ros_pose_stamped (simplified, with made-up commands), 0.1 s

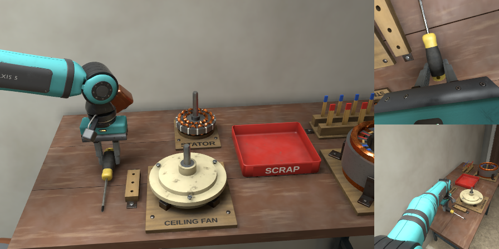R 390 311 24, 0 0 -100, -94 -35 0, 32. Camera 841 -394 639, -26 80 -53, 95 30 -3
pose: {position: {x: 0.3899, y: 0.3107, z: 0.0244}, orientation: {x: 0.822, y: -0.570, z: -0.001, w: 0.002}}
gripper: {position: 0.0316}

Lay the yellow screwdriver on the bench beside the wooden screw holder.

pose: {position: {x: 0.3893, y: 0.3111, z: 0.0193}, orientation: {x: 0.822, y: -0.570, z: -0.002, w: 0.001}}
gripper: {position: 0.0300}
